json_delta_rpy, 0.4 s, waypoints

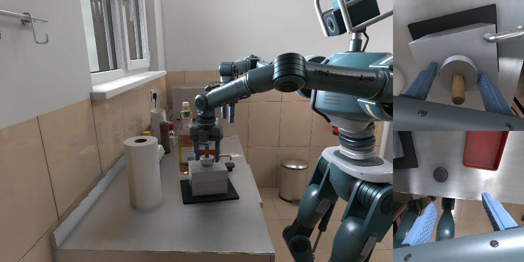R 419 -228 1077, 0 -1 -100, 17 -98 1, 70. L 545 -14 985, -1 0 -100, -91 41 1, 64. Base. Camera 675 862 1346, -10 -95 -28, -99 11 -3

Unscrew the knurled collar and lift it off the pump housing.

{"right": {"position": {"x": 0.0, "y": 0.3, "z": 0.3}}, "left": {"rotation": {"roll": -0.1, "pitch": 0.0, "yaw": -51.7}}, "base": {"forward": -0.2, "left": 0.0, "turn_left": 0.0}}
